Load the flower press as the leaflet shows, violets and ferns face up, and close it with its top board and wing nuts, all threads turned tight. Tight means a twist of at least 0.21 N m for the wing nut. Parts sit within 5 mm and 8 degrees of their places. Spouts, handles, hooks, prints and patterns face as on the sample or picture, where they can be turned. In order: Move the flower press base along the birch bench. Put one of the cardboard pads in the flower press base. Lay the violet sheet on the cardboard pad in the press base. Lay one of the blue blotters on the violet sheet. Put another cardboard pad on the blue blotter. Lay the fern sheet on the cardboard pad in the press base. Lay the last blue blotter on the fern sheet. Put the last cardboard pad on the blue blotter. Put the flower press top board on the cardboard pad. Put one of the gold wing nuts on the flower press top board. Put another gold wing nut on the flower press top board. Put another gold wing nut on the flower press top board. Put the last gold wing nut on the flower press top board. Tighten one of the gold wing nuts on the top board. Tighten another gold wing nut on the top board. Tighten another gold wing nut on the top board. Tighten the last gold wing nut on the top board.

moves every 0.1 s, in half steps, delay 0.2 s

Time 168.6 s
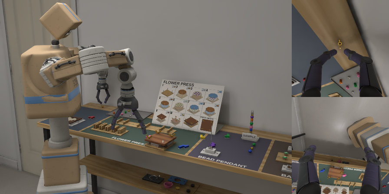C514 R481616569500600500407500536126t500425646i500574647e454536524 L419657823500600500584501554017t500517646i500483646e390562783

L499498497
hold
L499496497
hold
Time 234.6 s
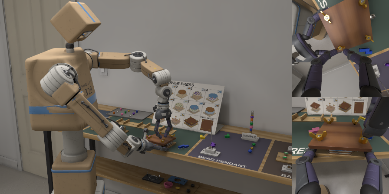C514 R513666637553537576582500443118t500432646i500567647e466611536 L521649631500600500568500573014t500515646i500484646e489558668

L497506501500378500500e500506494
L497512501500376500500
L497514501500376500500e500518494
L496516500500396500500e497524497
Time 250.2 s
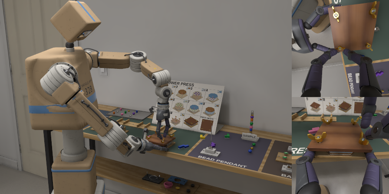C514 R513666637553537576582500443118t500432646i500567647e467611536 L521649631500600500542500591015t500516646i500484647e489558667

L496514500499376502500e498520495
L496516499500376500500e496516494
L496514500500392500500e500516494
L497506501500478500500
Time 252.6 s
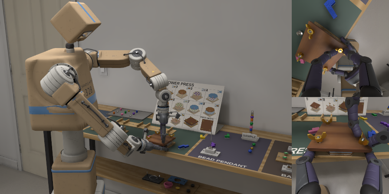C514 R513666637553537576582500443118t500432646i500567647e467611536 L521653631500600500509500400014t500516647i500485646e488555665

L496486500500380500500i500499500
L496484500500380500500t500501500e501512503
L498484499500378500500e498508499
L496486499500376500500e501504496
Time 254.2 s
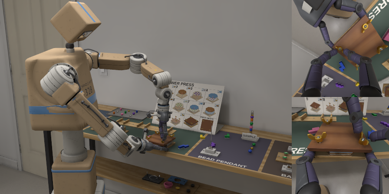C514 R513666637553537576582500443118t500432646i500567647e467611536 L522652631500600500457500590015t500516646i500485646e489560667

L496502500500470500500
hold
hold
L497496501500550500500
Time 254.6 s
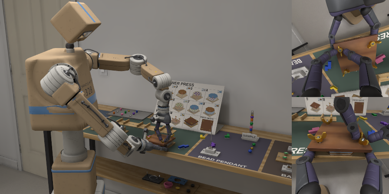C514 R513666637553537576582500443118t500432646i500567647e467611536 L521653631499600500429500571015t500516646i500485646e489561667

L498496499500600500500
L496496499498624499500
L496498500498622499500
L497498501500624500500e500474483
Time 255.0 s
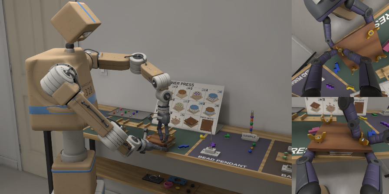C514 R513666637553537576582500443118t500432646i500567647e467611536 L521653631499600500478500598015t500516646i500485646e489559666

L497498501501622498500
L497496501500624500500i500501500e501486487
L497496501500622500500e500500494
L497498501500620500500i500502500
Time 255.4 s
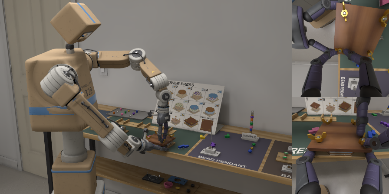C514 R513666637553537576582500443118t500432646i500567647e467611536 L521653631499600500563500578016t500516646i500484647e488554664

L496500500500624500500e500504496
Re502502501 L496498500500626500500e500508500
L497498501500622500500i500502499e504506501
Re496494505 L497496503499624497500i500502499e500502500
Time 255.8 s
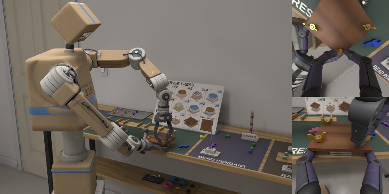C514 R513666637553537576582500443118t500432646i500567647e467612536 L521653631499600500599501490016t500517646i500484647e488554664

L497498503500624500500t500499499i500503499e501504498
L499496502500622500500t500498499e501500496
Re499500502 L497500501500624500500e499502497
L497496501498624499500e498498499
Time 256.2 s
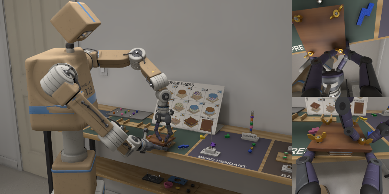C514 R513666637553537576582500443118t500432646i500567647e467612536 L521654631500600500564500423016t500517646i500485647e488554664

L497496501498608499500t500497499e499504502
L497496501501524498500
L497492501501436498500
L498488499500390500500t500497499
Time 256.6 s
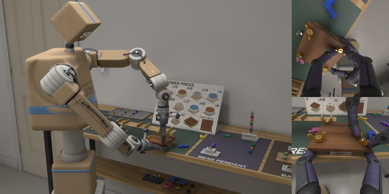C514 R513666637553537576582500443118t500432646i500567647e466611536 L521653631500600500508500400015t500517646i500485647e488554665

L496484499500380500500t500499500i500499500
L496484500500378500500t500501500
L496484500500378500500t500502501
L496486500500376500500e501502496
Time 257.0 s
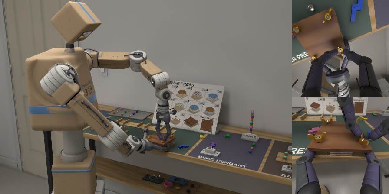C514 R513666637553537576582500443118t500432646i500567647e466611536 L521651631500600500585500448013t500515645i500485646e489558667

L496490500500378500500e500494494
L496494499500378500500e498494493
L498496499499376502500e498502493
L497498501499378502500e502506494
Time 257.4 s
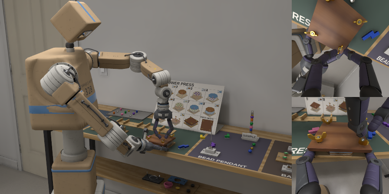C514 R513666637553537576582500443118t500432646i500567647e466611537 L521649631500600500597500523015t500516646i500485646e489558668

L497496501500378500500e499502497
L496498500500376500500e501500496
L497500501500376500500e502500494
L497506501500376500500
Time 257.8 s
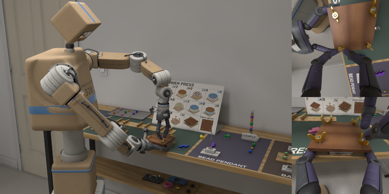C514 R513666637553537576582500443118t500432646i500567647e467611536 L521649631500600500544500590015t500516646i500485646e489558668

L496512499500374500500e500518494
L496516500500376500500e500518494
L497514501500396500500e498512495
L497508501500476500500e499500491
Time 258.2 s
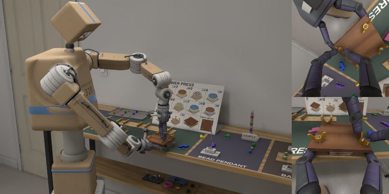C514 R513666637553537576582500443118t500432646i500567647e467611536 L521653631500600500449500586015t500516646i500485646e489560667

L496502500500566500500e502490488
L496496499500614500500
L498496499500624500500
L497496501500622500500
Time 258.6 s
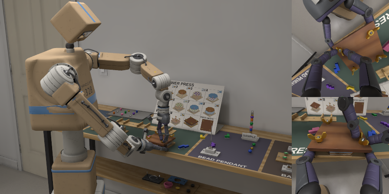C514 R513666637553537576582500443118t500432646i500567647e467611536 L521654631499600500480500598015t500516646i500485646e489559666

L497498501500620500500
L497498501500622500500
L496496500500622500500t500499499e499490491
L496498500498622499500e500500500
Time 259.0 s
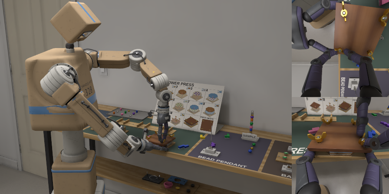C514 R513666637553537576582500443118t500432646i500567647e467611536 L522654631499600501563500577016t500517646i500484647e488554664

L497498501500624500500i500502500e501506498
L497498501500626500500t500498500e500506496
L497496503500622500500t500499500e498506499
L497498503500622500500t500495499i500507498
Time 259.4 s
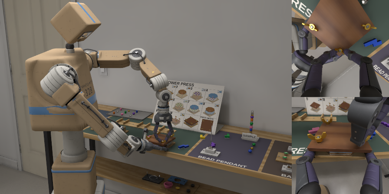C514 R513666637553537576582500443118t500432646i500567647e467612536 L521654631500600501600500500016t500517646i500484647e488554664

L497498503501624498500t500493497i500510496e503500499
L497498501499624497500t500494498i500507497e503502503
L497498501498618499500t500496498i500505498e500506504
L497496501500592500500t500497499i500503499
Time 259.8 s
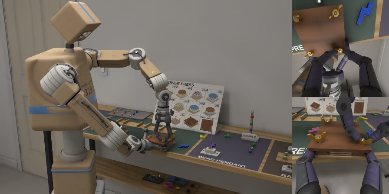C514 R513666637553537576582500443118t500432646i500567647e466611537 L521654631500600500564500423014t500516646i500485646e488554664

L497496501500562500500t500497499
R498498499500500500500 L498498499500496500500t500495499i500505499
L497498501500474500500
hold
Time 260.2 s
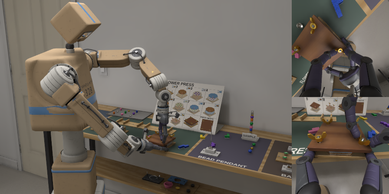C514 R513666637553537576582500443118t500432646i500567647e467611536 L521654631500600500529500404016t500517646i500484647e488553664

hold
hold
L497500501500524500500
L499500502500548500500t500493497i500509496e500502494
L499500502500558500500t500492497i500510496e501506496
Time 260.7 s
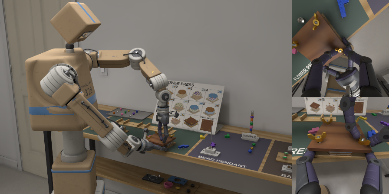C514 R513666637553537576582501443118t500432646i500567647e467611536 L521654631500600500530500405015t500517647i500485647e488554664

L499500502501556498500t500489496i500514495e502512501
R498498499500500500500 L500498504500480500500e499500497
R496498500500500500500 L503496503500456500500
hold
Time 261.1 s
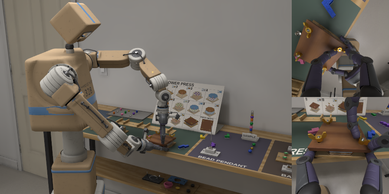C514 R513666637553537576582501442118t500432646i500567647e467612536 L521654630500600500501500400018t500520647i500485647e488554664

R494498498
hold
L500496504501488498500t500494498i500505498
L500494504501466498500t500501500i500501500
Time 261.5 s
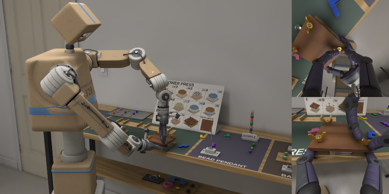C514 R513666638553537576582501443118t500432646i500567647e467612536 L521654630499600500519500402013t500518647i500489646e488553664

R494500498498502499500 L500482504500450500500t500502500i500498500
L500460504502444501500
L502446507502442501500i500497500
L503448510500444500500t500498500i500496501
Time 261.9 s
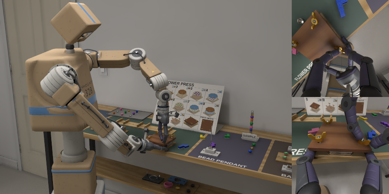C514 R513666638553538576582501443118t500432646i500567647e467612536 L521651631499600500543500410015t500520647i500489646e488553666

R496498499 L509462516500434500500i500496501
L516480525502412501500
L520492531502394501500t500499499
L521498534502384501500
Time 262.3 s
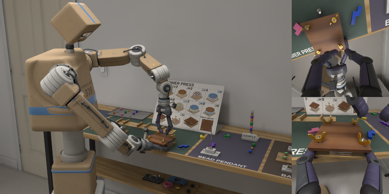C514 R513666637553538576582501442118t500432646i500567647e467612536 L524642634500600500579500439017t500519647i500485646e489551669

L523498535502382501500i500499500e503514499
L523498535502382501500e500508494
L523496535503382499500e498508493
L520498531501388498500e501510498
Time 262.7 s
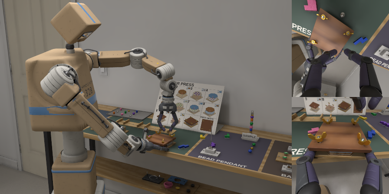C514 R513666637553538576582501442118t500432646i500567647e467612536 L529642641499600500598501518018t500518646i500484646e489554671

L517498528501400498500e500512496
L511498521500424500500e501510492
L507504516500448500500e499504491
L502514507500474500500e501512487
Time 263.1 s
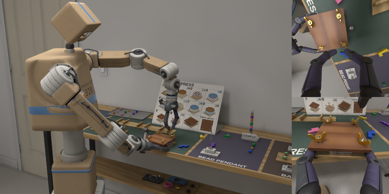C514 R513666637553538576582501442118t500432646i500567647e467611536 L534642647499600500559500581018t500518646i500483646e489555671

L497522501500490500500
L496526499
L496520500
hold
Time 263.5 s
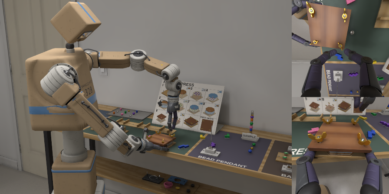C514 R513666637553538576582501442118t500432646i500567647e466611536 L535646649499600500543501590018t500518646i500483646e489558669

L496498500501500498500
hold
hold
hold
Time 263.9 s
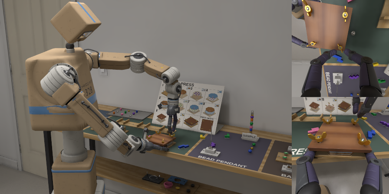C514 R513666637553538576582501442118t500432646i500567647e466611536 L535648649499600500543500590018t500518646i500483646e489559670

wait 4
L492498499
hold
hold
hold
L494506500500504500500t500498499i500503499
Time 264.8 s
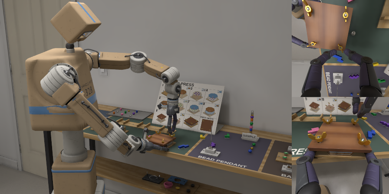C514 R513666637553538576582501442118t500433646i500567647e466611536 L535648649499600500543500590018t500518646i500483646e489559670

L491516501500508500500t500494498i500509497
L493518502t500498499i500504499
L493514502500510500500t500494498i500508497
L496508500500546500500t500502502i500496502
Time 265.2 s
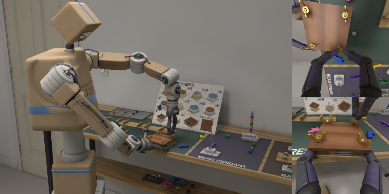C514 R513666637553538576582501442118t500432646i500567647e467611536 L534652649499600500547500588009t500514644i500489645e489560670

L496502499500586500500
L496496499501608498500
L494496500501612498500t500501500
L496496500500612500500e498496495
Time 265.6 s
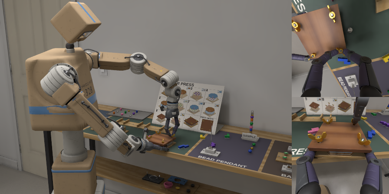C514 R513666637553538576582501442118t500432646i500567647e467611536 L534653649499600501584500554013t500516646i500486646e489559669

L496496500500614500500e501506496
L496498499500612500500
L496498499500616500500e498502495
L496496499500616500500e500504496
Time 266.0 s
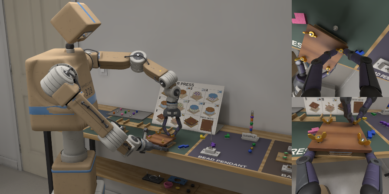C514 R513666637554538576581501442118t500432646i500567647e467612536 L534653649500600501597500476015t500516646i500485647e489558670

Ri500465503 L496498500498614499500e499504504
L496496500498614499500t500499500e499504504
L494496500500598500500
L494494498500520500500
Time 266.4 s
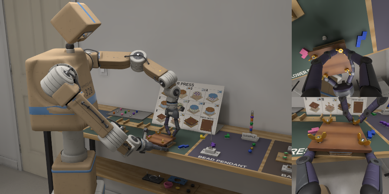C514 R513666637554538576581501442118t500432646i500567647e466611536 L534653649501600500540500408015t500516646i500484647e489557671

L496492499500434500500
L497488501500386500500
L497486501502376501500
L496484500502376501500
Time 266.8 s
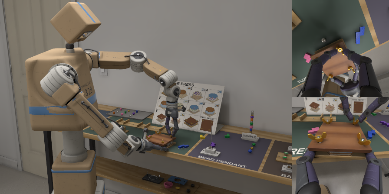C514 R513666637553538576582501442118t500432646i500567647e467611536 L534651649500600500576500435014t500516646i500484647e489559671

L494484500500380500500
L493486502500380500500e501502498
L495490502500378500500e500496494
L496492500502376501500e499498485
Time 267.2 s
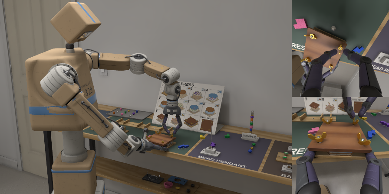C514 R513666637553538576582501442118t500432646i500567647e467611536 L534649649500600500598500518014t500516646i500484647e489561671

L496496499500378500500e502502490
L496498499500376500500
L496496500500376500500e500504494
L493498502500376500500e501500496
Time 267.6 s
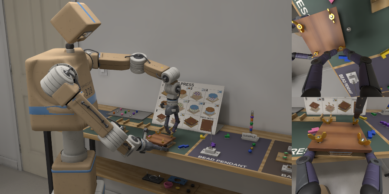C514 R513666637553538576582501442118t500432646i500567647e467612536 L534649648500600500558500582014t500516646i500484647e489561670

L495500502500376500500e501502496
L496506500500376500500
L496514500500378500500e499516491
L494516500500378500500e498514495
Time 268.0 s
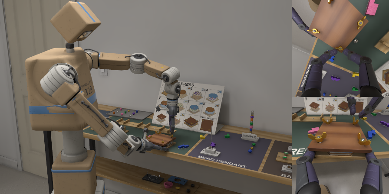C514 R513666637553538576582501442118t500432646i500567647e467611536 L534650649499600500462500592014t500516646i500484647e489562671

L494512500500394500500e498512495
L496506500500476500500
L496500500500564500500
L496498500500612500500
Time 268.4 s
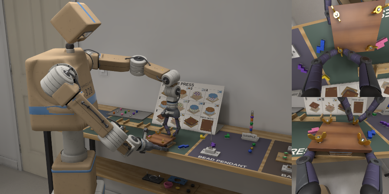C514 R513666637553538576582501442118t500432646i500567647e467611536 L534653649499600500427500569014t500516646i500484647e489563670

L496496499498624499500
L496496499498622499500
L496496500500622500500
L496496500501624498500
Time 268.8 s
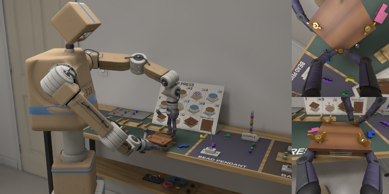C514 R513666637553538576582501442118t500432646i500567647e467611536 L534653649499600499506501600015t500516646i500484647e489560670

L496496500501624498500e500500496
L496496500500620500500
L496498500500624500500e500506494
L496498499500626500500i500501499e499504491
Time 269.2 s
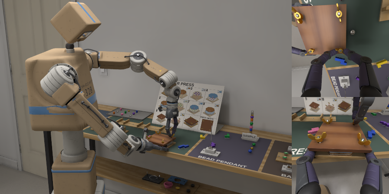C514 R513666637553538576582501442118t500432646i500567647e466611536 L534653649499600500582500557015t500516646i500484647e489558670

L496498500500620500500e500506496
L496496500500622500500e497502497
L496496500500624500500e500502496
L496496499500620500500t500499499i500501500e500502496
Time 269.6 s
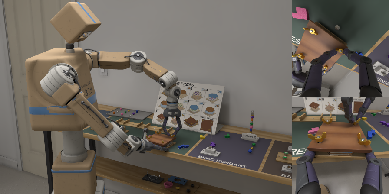C514 R513666637554538576581501442118t500432646i500567647e467612536 L534653649500600501596501473015t500516646i500484646e489558670

Re501500503 L494498498500624500500e500504500
L494498500500624500500i500502500e498502499
L496496500498606499500i500501500e499504502
L496496500500524500500
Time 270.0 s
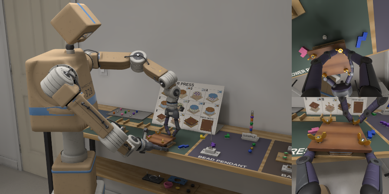C514 R513666637553538576582500442118t500432646i500567647e467612536 L534653649500600501549501413015t500516646i500484647e489558670

L496492500500436500500
L496488499500386500500t500499500
L496484500500378500500
L496484500500376500500t500500501
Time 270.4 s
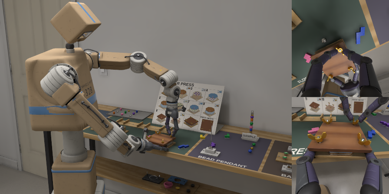C514 R513666637553538576582500442118t500432646i500567647e467611536 L534651648500600500576500435013t500515646i500485647e489560671

L495484502502376501500e498506489
L496486500502378501500e499498487
L496490499500376500500e502496490
L496494500500378500500e498498493
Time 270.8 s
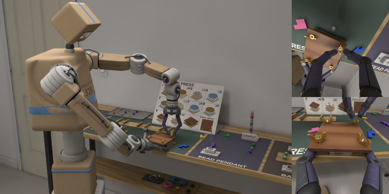C514 R513666637553538576582500442118t500432646i500567647e467612536 L534649649500600501600500507014t500515646i500485647e489561670

L496496500500380500500
L494496500500380500500e500504494
L494498500500378500500e501498496
L496498500500376500500
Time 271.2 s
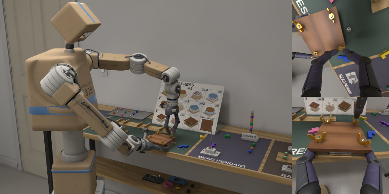C514 R513666637553538576582500442118t500432646i500567647e467611536 L534649649499600500548500588014t500515646i500485647e489561670

L496500500500378500500e502506494
L496506500500378500500
L496512500500378500500e499514491
L494516500500376500500e499516491
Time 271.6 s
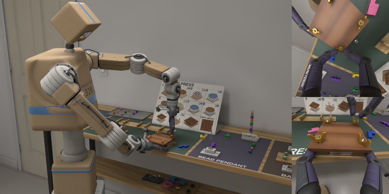C514 R513666637553538576582500442118t500432646i500567647e467611536 L534650649500600500462500593014t500515646i500485647e489562671

L496512500500386500500e497516492
L496506500500428500500e497512492
L496502500500472500500
L494498500
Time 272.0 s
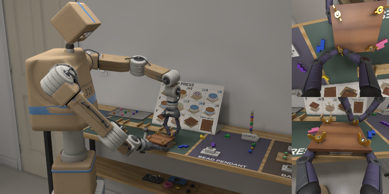C514 R513666637553538576582500442118t500432646i500567647e467611536 L534653649500600499414500552014t500515646i500485647e489564670

hold
hold
L496496500500548500500
L496496500500596500500
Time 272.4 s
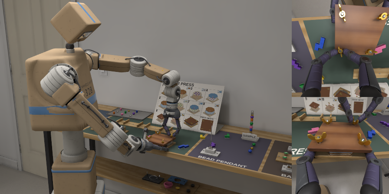C514 R513666637553538576582500442118t500432646i500567647e467611536 L534653649500600499415500553014t500515646i500485647e489564670

L496496500500616500500
L496496499500620500500
L496496499500618500500
L496496500498618499500
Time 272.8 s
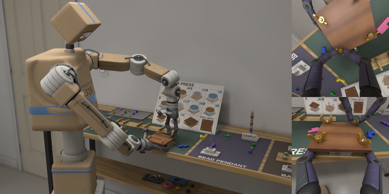C514 R513666637553538576582500442118t500432646i500567647e467611536 L534653649499600500482500598014t500516647i500485647e489561670

L496498500498620499500t500500499
L496498500500620500500i500499500e497498490
L496496499500618500500e498506489
L496496500500620500500e498506493
